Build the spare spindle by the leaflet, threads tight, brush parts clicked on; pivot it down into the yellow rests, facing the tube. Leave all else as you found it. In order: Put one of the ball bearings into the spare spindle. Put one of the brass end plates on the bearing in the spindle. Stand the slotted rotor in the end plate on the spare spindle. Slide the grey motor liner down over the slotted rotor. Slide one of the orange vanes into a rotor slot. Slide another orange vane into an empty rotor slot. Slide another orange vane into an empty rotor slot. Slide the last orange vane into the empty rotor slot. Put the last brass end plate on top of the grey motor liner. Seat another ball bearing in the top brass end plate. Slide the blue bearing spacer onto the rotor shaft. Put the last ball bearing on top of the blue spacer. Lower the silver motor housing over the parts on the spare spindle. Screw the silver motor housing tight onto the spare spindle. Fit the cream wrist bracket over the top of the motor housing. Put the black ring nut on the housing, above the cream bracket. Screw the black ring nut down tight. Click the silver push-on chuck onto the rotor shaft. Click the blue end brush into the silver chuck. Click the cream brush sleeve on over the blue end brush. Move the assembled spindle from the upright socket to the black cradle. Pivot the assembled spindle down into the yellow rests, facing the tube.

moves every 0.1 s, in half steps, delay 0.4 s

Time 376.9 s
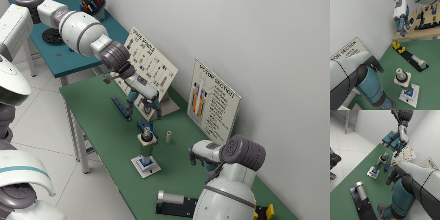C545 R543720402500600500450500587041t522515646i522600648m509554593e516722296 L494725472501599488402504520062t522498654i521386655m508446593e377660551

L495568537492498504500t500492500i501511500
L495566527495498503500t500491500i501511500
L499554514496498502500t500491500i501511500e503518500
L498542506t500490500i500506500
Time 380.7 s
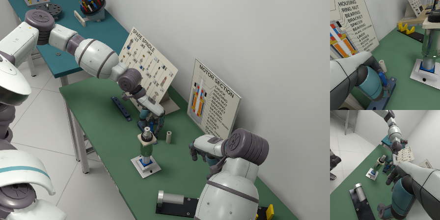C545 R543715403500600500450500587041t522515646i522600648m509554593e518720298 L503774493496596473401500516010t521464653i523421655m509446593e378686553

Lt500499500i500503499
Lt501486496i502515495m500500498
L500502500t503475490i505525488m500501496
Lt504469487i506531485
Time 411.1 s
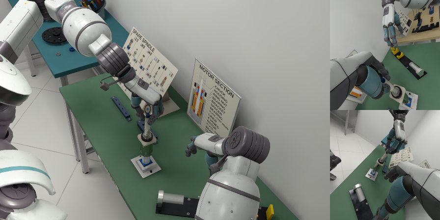C545 R543712403500600500450500587111t522491653i534622655m509623655e519718299 L497712453505600498403505522008t522457652i535427655m508429654e391650546

R480462533494498511500t500505500i500497500m500495500e521470538 L498496499t499510501i499491499m501488500
R476478542494500511500t500508500i500497500e518476535 L500484500t499508500i499493499m501491500
R472492550493500512500t500504500m500498500e516472531 L502466501t499503501i500497500
R468508557490500515500t500503500e514488543 L500452500m501500500
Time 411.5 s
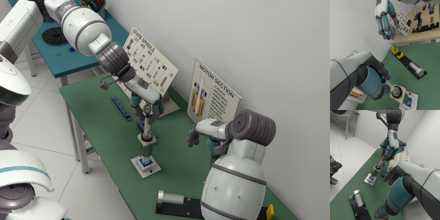C545 R542699406495600498450500587086t522502654i534609655m509609655e524711305 L497712453505600498403505522012t522459652i535425655m508427654e390650546

R463522563490500518500t500499500i500501500e512510557 L499446502i500501500
R457540574488498524500t500503500i500499500m500498500e509526567 L493456518502504501500
R455554580485498527500t500501500m501500500 L487470538502508501500
R453570585481498529500t499500500i500500499m500499500 L476490563500514500500
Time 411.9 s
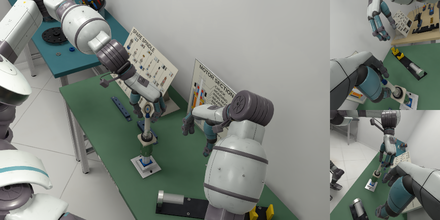C545 R536693414487599492449500586076t522509654i534605655m509604655e528704313 L497708453505600498403505522030t521467653i534417654m509417654e390648546

R451578587480498530500t500504500i500498500m500498500 L465508586500520500500e416540526
R453582585483500530500t500502500i500501500m500501500 L459524603500528503500e403554529
R455586580484500528500i500499500m500499500 L455534611500534503500e406560523
R458584569487500525500i500501500m500502500 L455544614500540503500e415566518
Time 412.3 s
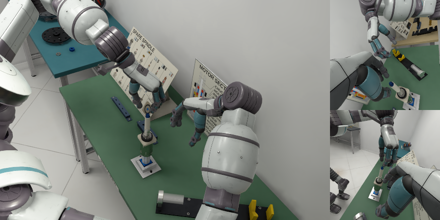C545 R527701428471594483448500586074t522510654i534604655m509604655e530708327 L495699457505600499403505525028t521466654i534417654m509417654e385645546

R462576562488500521500m500501500 L455550614503542503500e424562513
R469564550490500515500 L455556614503542503500e440554507
R475554539493498512500 L456560609502542504500e455546504
R484538528496500507500 L460562599502538504500e466540503
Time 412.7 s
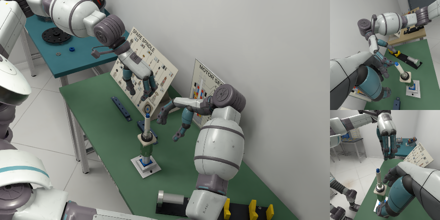C545 R516718446452582470447500585071t522512654i534604655m509603655e528719344 L487703477503600498410504543028t521466654i534418654m509417654e366656552

R488528521499500504500 L464564587502532504500e476532501
R492516509 L471560569502524504500e486522501
R497504503500500500500 L479554550503518503500
L487546531503510503500
